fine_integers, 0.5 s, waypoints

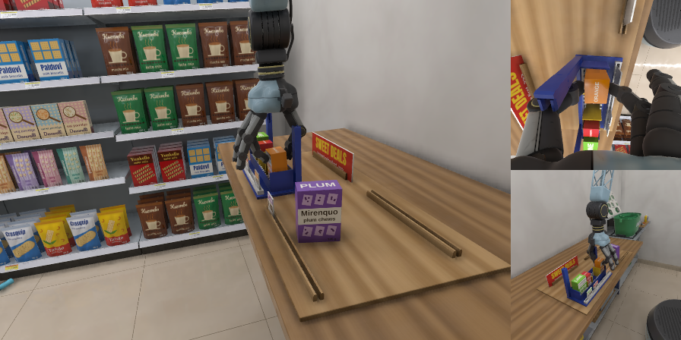R 668 151 909, 1 0 -100, -96 28 -1, 35, tips 0 -30 176, 30 95 176, 0 28 178, -30 95 176. Camera 303 -426 1126, 44 83 -36, 87 -49 -7
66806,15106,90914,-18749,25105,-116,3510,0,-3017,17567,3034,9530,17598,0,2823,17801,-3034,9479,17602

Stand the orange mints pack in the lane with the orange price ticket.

67273,15072,89923,-18874,25263,493,2052,0,-2387,17404,3034,9495,17614,0,1865,17511,-3034,9444,17617
